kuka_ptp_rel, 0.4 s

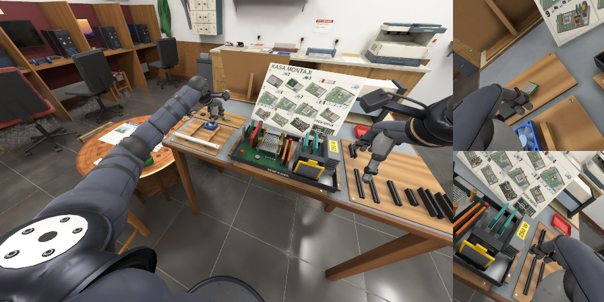R joints 105 47 -80 119 -105 92 -110, 499 -151 996, 0 0 -100, 100 0 0, 96, tips 15 -12 123, 21 106 124, 4 106 125, -13 107 122, -28 104 102. L joints 64 43 -40 74 49 -78 20, 690 365 866, 0 -1 -100, -100 -7 0, 71, tips 15 -4 124, 24 -89 125, 7 -90 125, -10 -40 66, -22 -39 59. Torso joints 545. Base. Camera 125 37 1262, 66 32 -68, 44 -90 0

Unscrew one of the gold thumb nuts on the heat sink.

L: PTP_REL {A1 2.23, A2 -4.52, A3 -1.80, A4 12.10, A5 -5.76, A6 -12.06, A7 15.78}
L: GRIP(70.9)
